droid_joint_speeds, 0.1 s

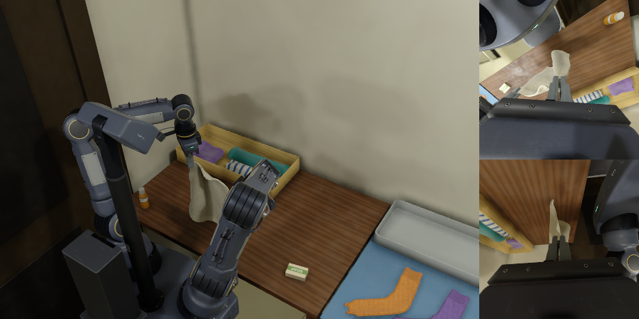R joints -14 4 -2 118 19 56 -88, 346 -73 226, 1 59 -81, -100 1 -1, 3. L joints -8 8 32 95 -19 91 8, 339 98 321, 0 0 -100, 57 82 0, 3. Torso joints 493. Base. Camera -607 -828 1376, 62 47 -63, 57 -82 -5

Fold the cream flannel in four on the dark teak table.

[-0.14, -0.08, 0.08, -0.11, -0.44, 0.18, 0.49, 1.00, 0.12, -0.07, 0.00, 0.14, 0.03, -0.10, -0.69, 1.00, 0.000, 0.000, 0.000, 0.00]
